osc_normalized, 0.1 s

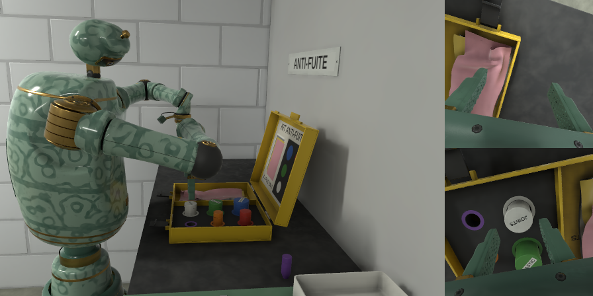R 359 28 924, 1 -1 -100, 2 100 -1, 53. L 341 289 1005, -1 0 -100, 0 100 0, 80. Base. Camera 284 -1053 1328, 16 96 -22, 99 -16 2

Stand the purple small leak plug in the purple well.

[0.025, -0.070, 0.012, 0.000, 0.000, 0.000, 0.03, 0.000, 0.000, 0.000, 0.000, 0.000, 0.000, -0.46, 0.000, 0.000, 0.000]
